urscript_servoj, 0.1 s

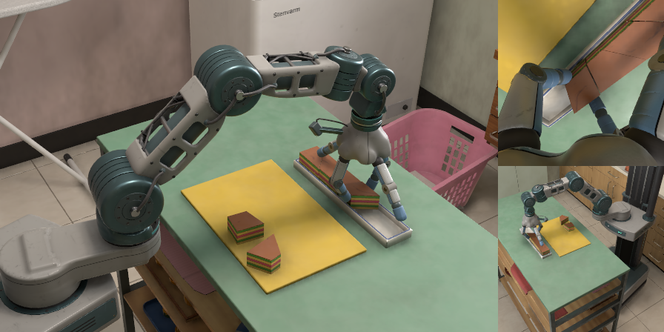R joints 23 -1 39 68 0 72 -10, 657 -246 47, 0 0 -100, 98 -21 0, 43, tips 0 -31 158, 126 0 136, 0 31 159, -126 0 136. Torso joints 530. Base. Camera -356 -944 982, 57 57 -59, 71 -70 1
servoj([0.4072, -0.0247, 0.6873, 1.1938, 0.0067, 1.2556, -0.1777])
rq_move(187)
set_thumb([0.000, -0.031, 0.158])
set_index([0.126, 0.000, 0.136])
set_middle([0.000, 0.031, 0.159])
set_ring([-0.126, 0.000, 0.136])
set_torso([0.530])
set_base([0.000, 0.000, 0.0000])

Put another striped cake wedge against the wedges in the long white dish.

servoj([0.4068, -0.0244, 0.6914, 1.1946, 0.0059, 1.2505, -0.1767])
rq_move(194)
set_thumb([0.000, -0.030, 0.158])
set_middle([0.000, 0.029, 0.158])
set_base([0.000, 0.000, 0.0001])
